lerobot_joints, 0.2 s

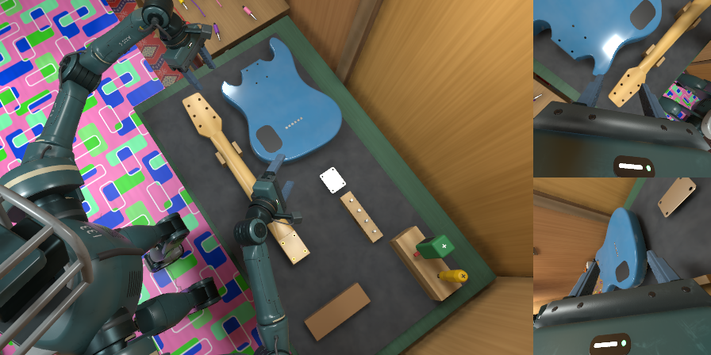R joints 70 30 -76 109 -152 53 113, 563 17 149, 74 50 -44, -3 -64 -77, 84. L joints 64 57 -31 88 -88 105 -26, 498 338 207, 18 -41 -89, -80 -59 11, 63. Torso joints 363. Base. Camera 400 -182 1128, 11 21 -97, 88 -48 0
{"right_j1.pos": 70.4, "right_j2.pos": 30.4, "right_j3.pos": -75.9, "right_j4.pos": 108.5, "right_j5.pos": -152.1, "right_j6.pos": 53.1, "right_j7.pos": 113.5, "right_grip.pos": 76, "left_j1.pos": 64.1, "left_j2.pos": 57.1, "left_j3.pos": -31.2, "left_j4.pos": 88.1, "left_j5.pos": -87.8, "left_j6.pos": 105.1, "left_j7.pos": -25.5, "left_grip.pos": 57, "t1.pos": 363.5, "forward.pos": 0.0, "left.pos": 0.0, "turn_left.pos": 0.0}

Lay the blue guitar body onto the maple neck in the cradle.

{"right_j1.pos": 68.3, "right_j2.pos": 27.9, "right_j3.pos": -77.3, "right_j4.pos": 103.9, "right_j5.pos": -155.3, "right_j6.pos": 50.3, "right_j7.pos": 113.3, "right_grip.pos": 76, "left_j1.pos": 72.8, "left_j2.pos": 51.7, "left_j3.pos": -44.4, "left_j4.pos": 80.8, "left_j5.pos": -93.8, "left_j6.pos": 106.1, "left_j7.pos": -30.4, "left_grip.pos": 57, "t1.pos": 364.2, "forward.pos": -0.1, "left.pos": -0.3, "turn_left.pos": 0.0}
